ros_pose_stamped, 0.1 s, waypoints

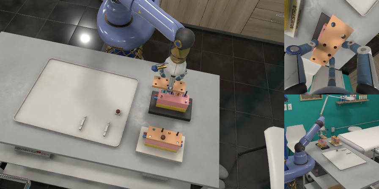R 504 342 972, -2 0 -100, -100 -1 2, 62, tips 0 -46 146, 32 19 146, -29 18 146. Base. Camera 1162 271 1805, -56 -3 -83, -20 98 9
pose: {position: {x: 0.5039, y: 0.3423, z: 0.9718}, orientation: {x: 0.710, y: -0.705, z: -0.007, w: 0.006}}
gripper: {position: 0.0624}
thumb: {thumb_x: 0.0000, thumb_y: -0.0463, thumb_z: 0.1464}
index: {index_x: 0.0318, index_y: 0.0192, index_z: 0.1463}
middle: {middle_x: -0.0290, middle_y: 0.0181, middle_z: 0.1457}
base: {forward: 0.0000, left: 0.0000, turn_left: 0.000}

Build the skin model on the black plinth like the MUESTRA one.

pose: {position: {x: 0.5034, y: 0.3732, z: 0.9666}, orientation: {x: 0.713, y: -0.701, z: -0.005, w: 0.002}}
gripper: {position: 0.0470}
thumb: {thumb_x: 0.0000, thumb_y: -0.0332, thumb_z: 0.1445}
index: {index_x: 0.0308, index_y: 0.0105, index_z: 0.1452}
middle: {middle_x: -0.0286, middle_y: 0.0099, middle_z: 0.1447}
base: {forward: 0.0000, left: -0.0005, turn_left: -0.001}
